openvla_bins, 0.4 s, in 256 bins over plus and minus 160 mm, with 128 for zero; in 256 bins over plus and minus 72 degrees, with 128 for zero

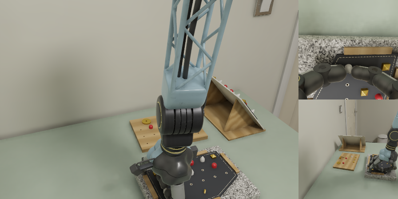R 45 242 755, -5 77 64, -36 -61 71, 7, tips 0 -15 156, 30 95 177, 0 15 160, -30 97 176. Camera 640, 0 -86 -52

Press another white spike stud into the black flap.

128 123 125 128 128 128 14 128 121 130 128 128 128 128 142 135 128 128 128
